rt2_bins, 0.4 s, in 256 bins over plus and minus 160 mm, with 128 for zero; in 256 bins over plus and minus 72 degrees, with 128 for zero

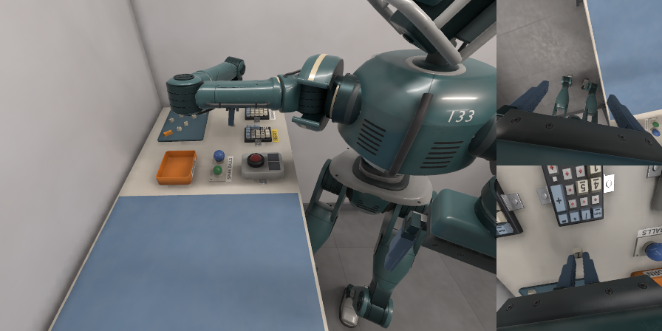R -54 -557 65, 9 -10 -99, 83 55 2, 14. L 411 68 276, 0 0 -100, 0 -100 0, 110. Base. Camera 633 -68 586, -63 -39 -67, -50 87 -3

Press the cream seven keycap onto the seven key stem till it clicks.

0 126 187 124 128 128 121 227 128 128 128 128 128 128 0 128 128 128
